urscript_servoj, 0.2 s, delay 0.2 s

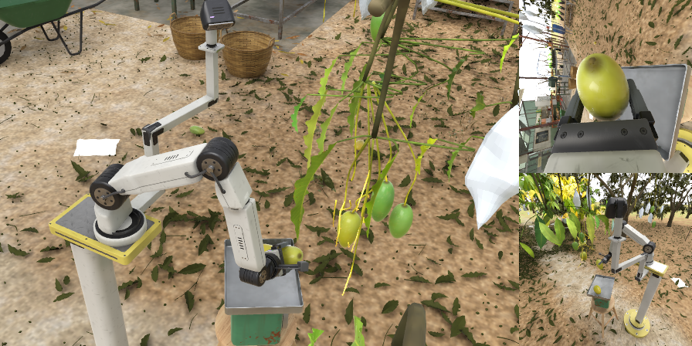R joints -9 57 113 102 63 71, 499 231 580, 12 90 -41, 46 -42 -79, 58. Camera 862 -744 1618, -35 73 -59, 89 45 3
servoj([-0.1615, 0.9879, 1.9678, 1.7742, 1.1000, 1.2398])
rq_move(36)

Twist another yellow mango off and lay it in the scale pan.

servoj([-0.3422, 1.0502, 2.1223, 2.0458, 1.0431, 1.2673])
rq_move(56)
